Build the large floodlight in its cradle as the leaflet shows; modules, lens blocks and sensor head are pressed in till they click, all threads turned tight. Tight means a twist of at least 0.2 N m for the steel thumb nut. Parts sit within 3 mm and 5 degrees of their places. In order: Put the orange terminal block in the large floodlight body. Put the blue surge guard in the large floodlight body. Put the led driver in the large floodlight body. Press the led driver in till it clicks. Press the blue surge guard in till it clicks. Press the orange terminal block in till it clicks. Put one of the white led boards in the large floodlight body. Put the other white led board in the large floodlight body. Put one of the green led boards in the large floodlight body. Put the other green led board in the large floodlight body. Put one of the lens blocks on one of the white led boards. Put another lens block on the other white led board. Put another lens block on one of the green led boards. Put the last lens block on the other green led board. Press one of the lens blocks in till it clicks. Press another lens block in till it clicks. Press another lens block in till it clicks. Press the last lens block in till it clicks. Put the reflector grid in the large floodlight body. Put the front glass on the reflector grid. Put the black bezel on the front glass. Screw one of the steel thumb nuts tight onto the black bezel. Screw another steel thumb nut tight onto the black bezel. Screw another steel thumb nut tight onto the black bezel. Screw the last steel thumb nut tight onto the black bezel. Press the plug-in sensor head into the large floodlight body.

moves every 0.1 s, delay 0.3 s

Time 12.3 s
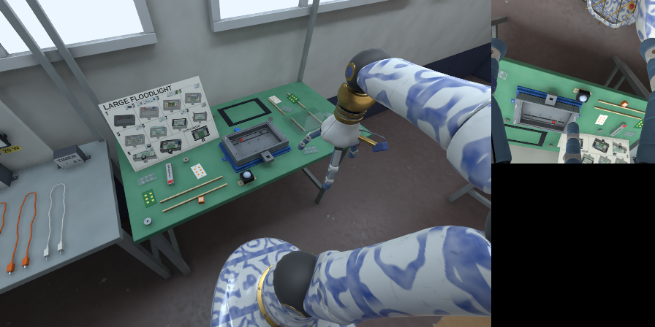C550 R555609343501600500404501471142t500418647i571541647m429541647e560537263

hold
B502497501
B509490505
B517481511
B525472516
B532464519
B537458522
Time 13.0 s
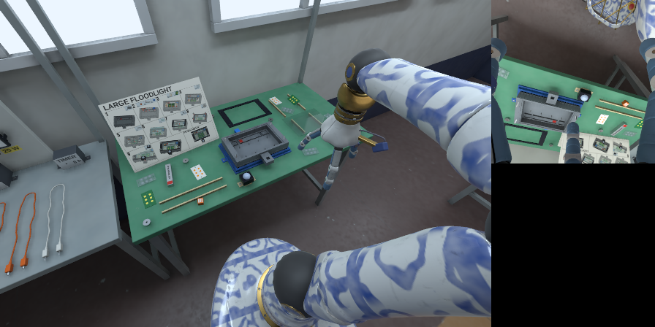C550 R555609343501600500404501471142t500418647i571541647m429541647e560537262

B541455524
B542454525
B542455525
B539457524
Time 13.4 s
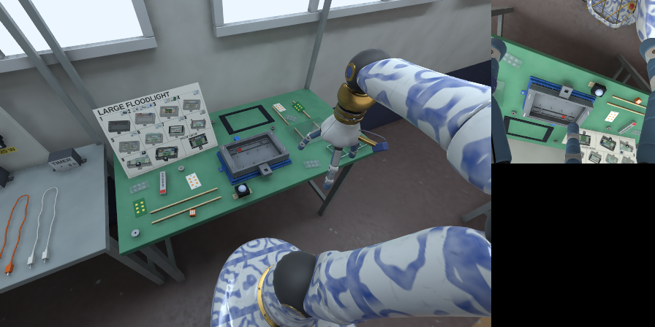C550 R555609343501600500404501471142t500418647i571541647m429541647e559537259

B534461521
B529467517
B522476513
B513486508
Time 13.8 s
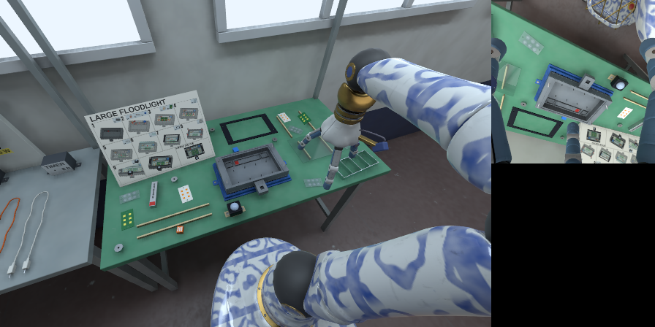C550 R555609343501600499404501471142t500418647i571541647m429541647e559537260

hold
hold
hold
hold
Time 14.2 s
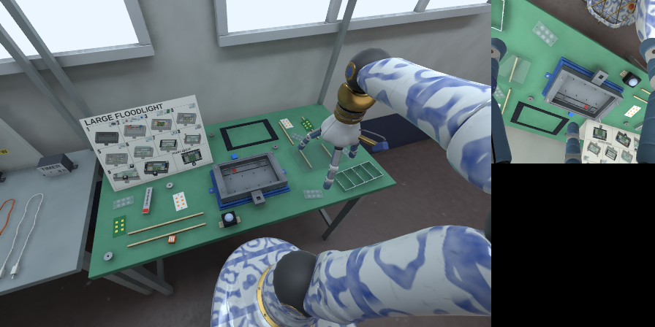C550 R555609343501600499404500471142t500418647i571541647m429541647e560537262

hold
hold
hold
hold
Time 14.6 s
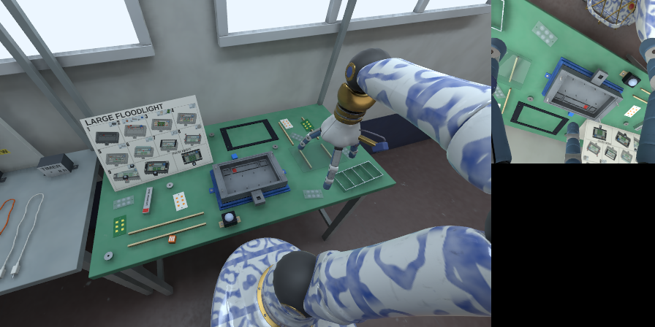C550 R555609343501600500404501471142t500418647i571541647m429541647e560537263

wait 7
R492504501500502500500t500503500i497499500m503498500
R483510503500505500500t500509500i493496500m507496500
R473517506500513500500t500512500i490494500m510494500
R465522508500521500500t500510500i491494500m509495500
R456526509500530500500t500508500i491495500m509495500
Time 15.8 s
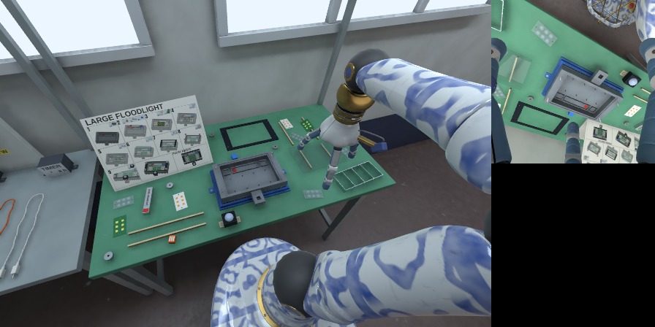C550 R554609343501600500404501472142t500419647i570541647m430540647e559537263

R450529510501538500500t500506500i491495500m509495500
R449530509501542501500t500505500i491495500m509495500
R452529508501543501500t500506500i491495500m509495500
R455526505501544501500t500507500i491495500m509495500
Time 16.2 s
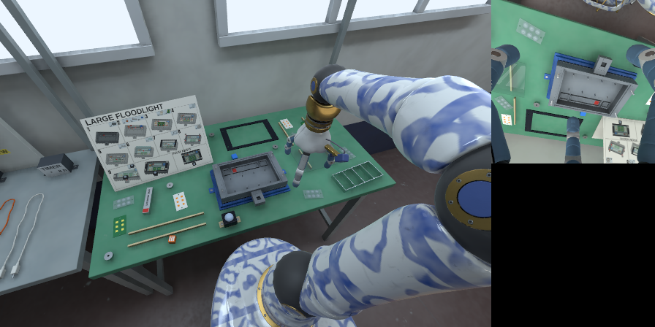C550 R539619346501600499400501502120t500432647i559534647m441534647e547533269

R456524502501544501500t500508500i491494500m509494500
R457522497501543501500t500508500i490494500m510494500
R457521494501544502500t500508500i490494496m510494496
R458520490501544502500t500508500i490494492m510494492
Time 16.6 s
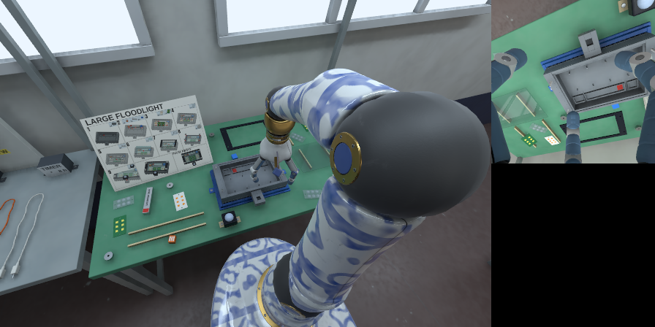C550 R518632349502600499422502562098t500440647i548528647m452528647e528531279

R459518487500544502500t500508500i490494488m510494488e476503501
R460517484500543502500t500509496i490494489m510495489
R460516481500543501500t500511491i491495493m509495493
R460515480500544501500t500512488i497498497m503498497
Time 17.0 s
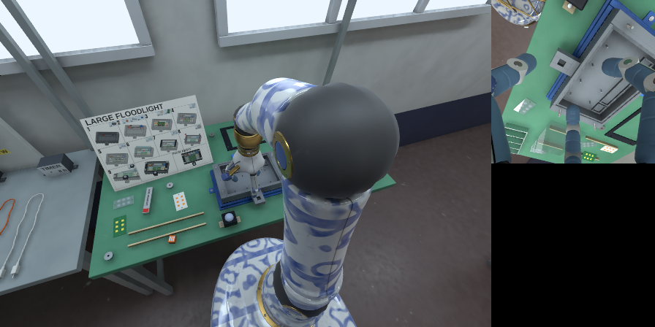C550 R500642347501600500476501597072t500450647i535520644m465520644e517532283

R459516479500544501500t500512489i497499499m503498499
R458516478500543502500t500510494
R457516477500543502500t500503502i496498498m504498498e467511485
R456517476500543501500t500494505i499499500m501500500
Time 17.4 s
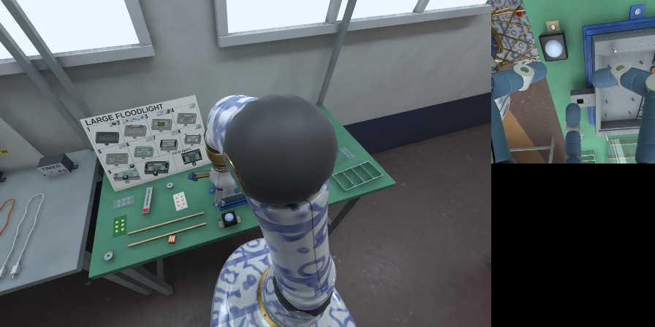C550 R483649339501600500541500591047t500463639i525514633m475514633e506534282

R453519475500543501500t500498499
R452519475500540502500t500502496
R454518476500535502500t500505496
R459516478500528501500
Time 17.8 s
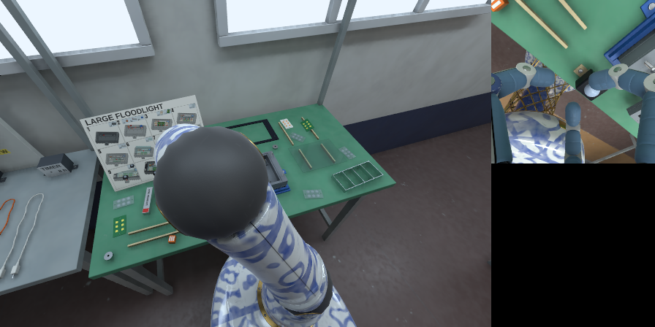C550 R464657329501600500588499547039t500469637i522513632m477513632e491539275

R466513482499521501500t500502499i499500499m501499499
R475509487499513502500t500502500i500501500m499500500
R483506491500507501500
R491503495500503501500i501500500m499500500
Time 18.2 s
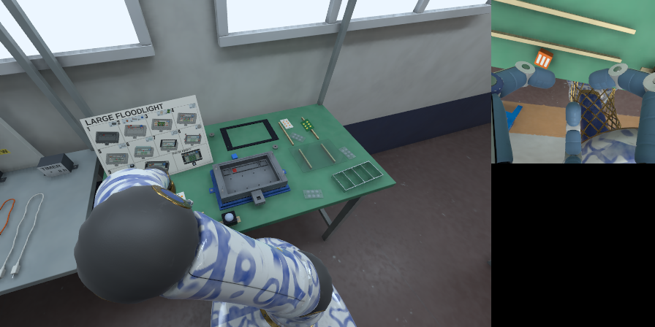C550 R445665319501600500600499495039t500471633i523513633m477514633e476548266

R497501498500501501500
hold
hold
R501507500
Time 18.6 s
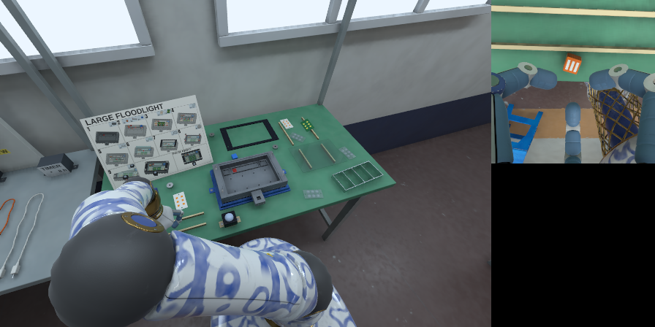C550 R437668314500600500598500481038t500473633i523514632m476513632e471552263

R501516499
R501523499
R502526499
R502522499
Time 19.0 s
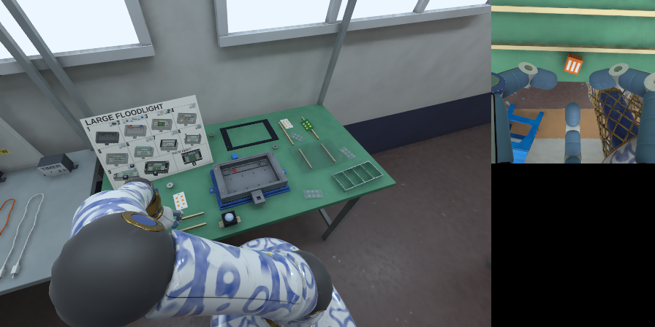C550 R437669314500600500598500481038t500473633i524513632m476513632e470552263

R501515499
R501507500
hold
R500500500
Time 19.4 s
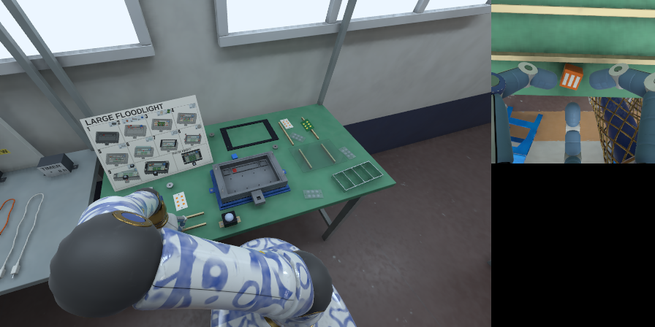C550 R438680314500600500598500481038t500473633i524513632m476513632e466557265

hold
Rt500503499i498499500m502499500
Rt500505499i496498500m504498500
Rt500505500
Ri496498500m504498500
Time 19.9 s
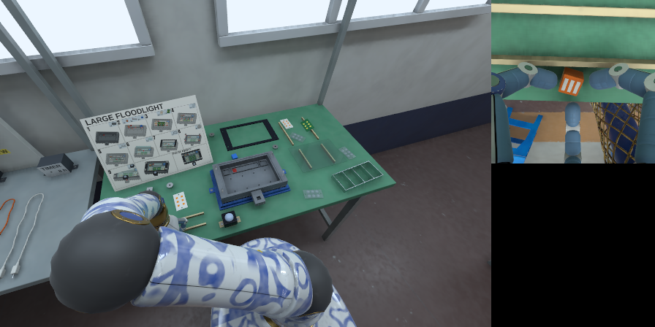C550 R438682314500600500598500481038t500473633i524513632m476513632e465558266

Rt500502500i496498500m504498500
Rt500503500i496498500m504498500
Rt500503500i496498500m504498500
Rt500499500i500500501m504498500
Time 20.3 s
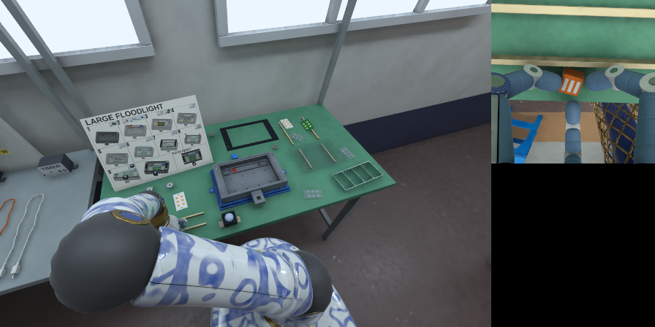C550 R438682314500600500598500481029t500478633i520511632m480511632e465558266

Ri501500500m504498500
Rm502499500
Rt500503499i497498498m502499499
Rt500505498i493496496m503498497
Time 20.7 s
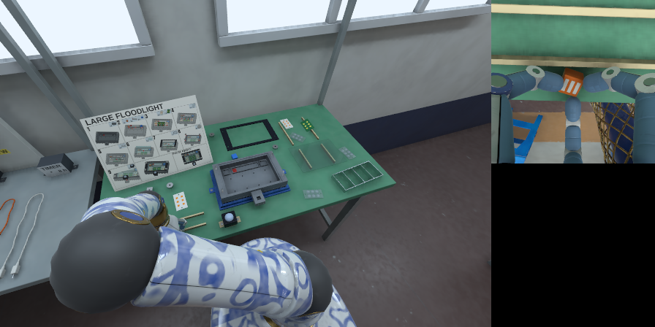C550 R438681314500600500598500481023t500480633i517510633m484509632e465558266

hold
Rt500505498i494495497m503498498
hold
Ri496494497
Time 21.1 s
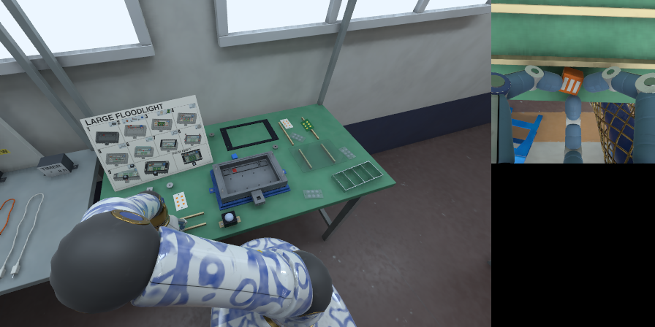C550 R438682314500600500598500481022t500479633i517511633m487508632e465558266

hold
R500499500t500505497
R500494500
R501487502500498500500i495493496
R505480507500491500500t500506497
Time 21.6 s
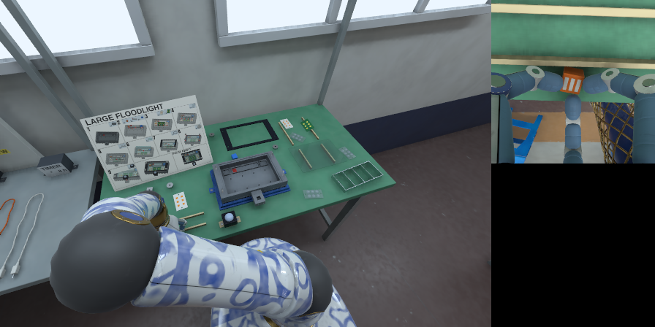C550 R438681314500600500598500481020t500480633i516511633m488507631e465558266

R509476514501483500500m503499499
R514477523501474501500t500506496e516484514
R517481528501467501500i494492495
R518486530501464501500t500507496m503498498
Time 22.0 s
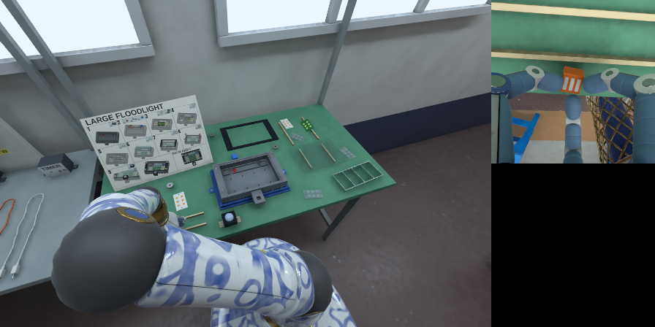C550 R439676315499600500599500487020t500479633i516511633m488507631e468555266

R518489529502463500500
R517491528502463500500
R516493527502463501500
R516494526503463501500
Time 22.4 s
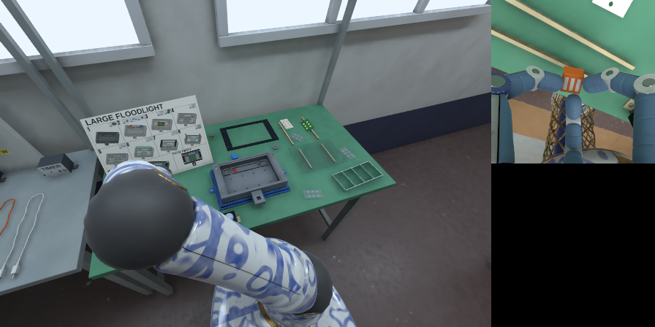C550 R445668326497600500594503533020t500480633i516511633m488507631e475548275

R515494524503463500500
R515494523503463500500
R515494524503463501500
R515494524503463501500
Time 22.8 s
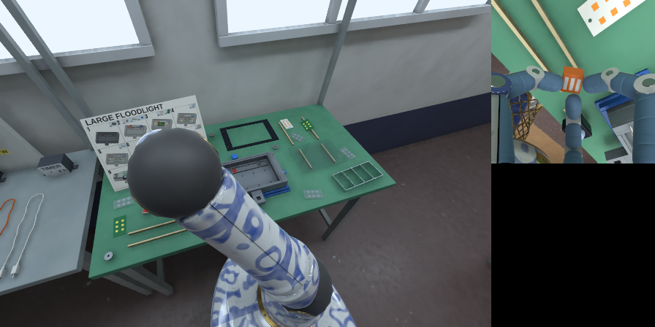C550 R452665338495600501562502578020t500480633i516511633m488507631e482545285

R514494523504463500500i494491495m502499499
R514495523504463500500
R514494523504463500500
R515494524504463500500e512500514
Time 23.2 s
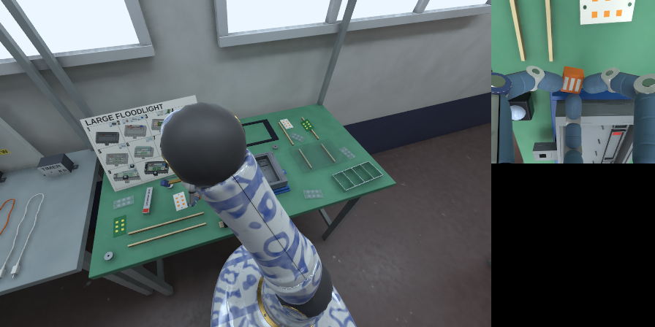C550 R458662348492600502511499599020t500480633i516511633m488507631e489543294

R515494524505463500500e511501514
R515495525505463500500e513502515
R516495525505463500500e514502516
R517495527505463500500t500507495i494490494m501499500e514503517
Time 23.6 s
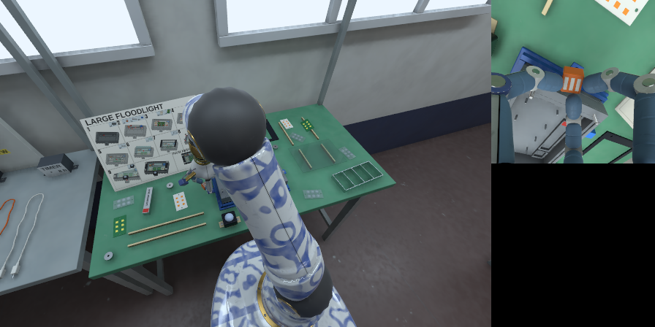C550 R464660358490599503456493590020t500480633i516511633m489507631e495543301

R517496528505463500500
R518500528505466500500
R518504528506468500500
R514511523505473500500
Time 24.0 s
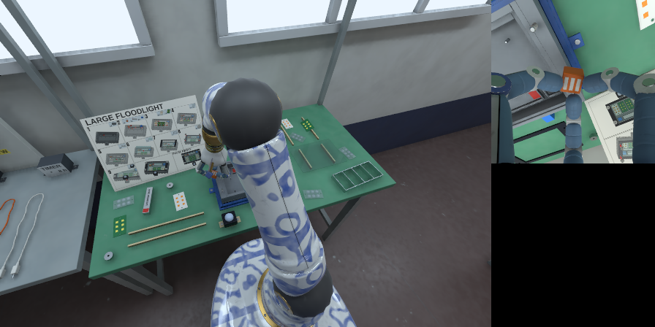C550 R471657370487599503415487552020t500480633i516511633m489507631e501544308

R510518517504478499500
R505519509503485500500
R502516503502491500500
R501509500i495492495m499500500
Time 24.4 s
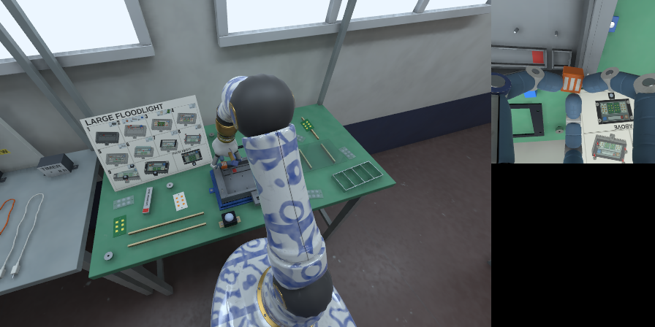C550 R478659381485599504401485506020t500479633i516510633m489507632e506548318

Rt500506496i496493496
hold
Rt500503498i497495498m500500499
R500500500t500504498
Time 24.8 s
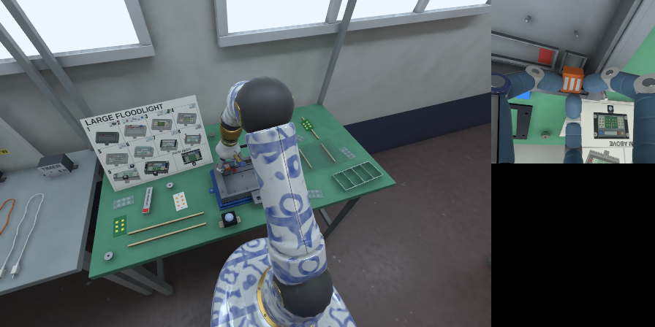C550 R479666384485599504402485490020t500479633i516510633m489507632e507551322

R500502500500503501500i497495497
R500504500499506502500
R500505499499507503500
R500506499499507503500
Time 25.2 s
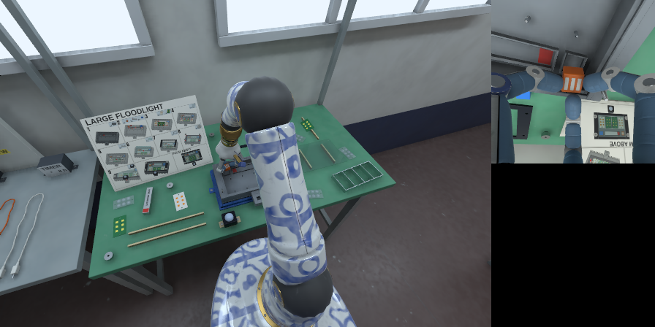C550 R479666384485599504402485490020t500480632i517511634m488507631e507551322

R500506499499507503500
R500505500499506502500
R500505500499504501500
R500505500
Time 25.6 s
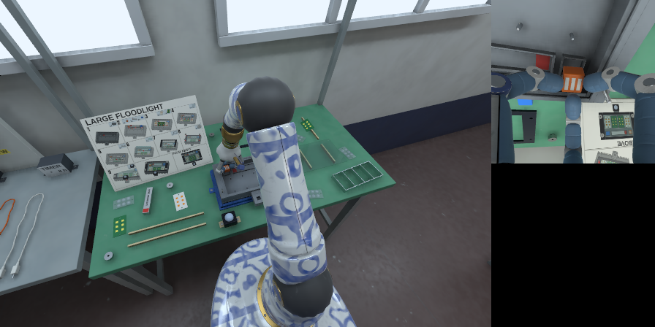C550 R479668384481598505402481500020t500480632i517511633m488507631e508551323

R500505500
R500504500
hold
R500500500i496494496
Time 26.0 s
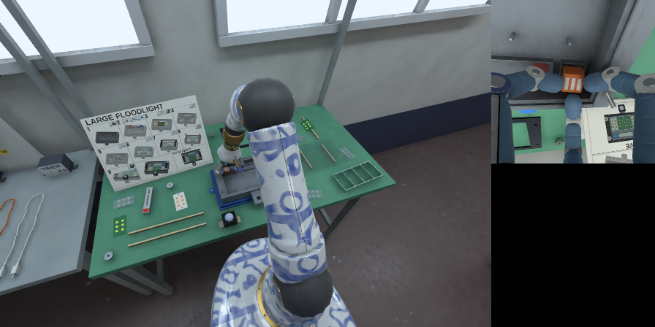C550 R479671384480598505402480506020t500480632i517511633m488507631e508553325

hold
hold
Ri495494497
hold
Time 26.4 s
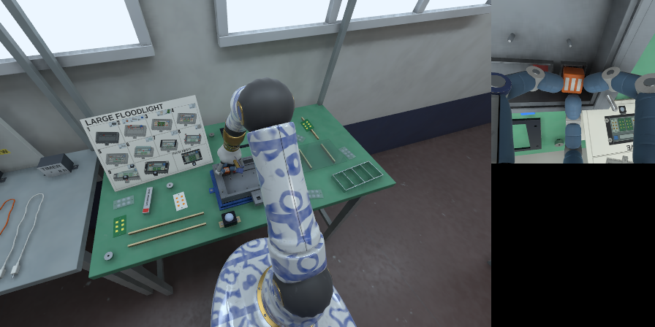C550 R479671384480598504402479506020t500480632i517511633m488507631e508553325

hold
Ri496495498
Ri496495497
hold
Rt500503499
